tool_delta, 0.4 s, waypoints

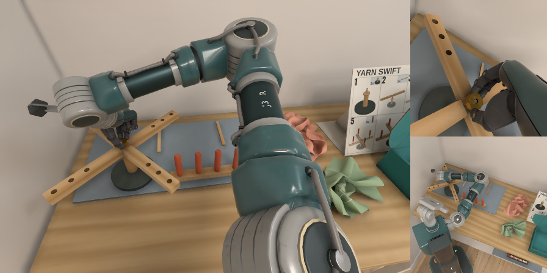R -234 394 403, -1 100 0, 2 0 100, 21, tips 9 28 123, 24 64 125, 7 64 125, -10 42 56, -22 42 51. Base. Head -58 43. Camera 554, 0 69 73, 100 0 0

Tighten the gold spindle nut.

R500499501500499549484t512526491i497485495m499488495r500501500l500500500 B500500500
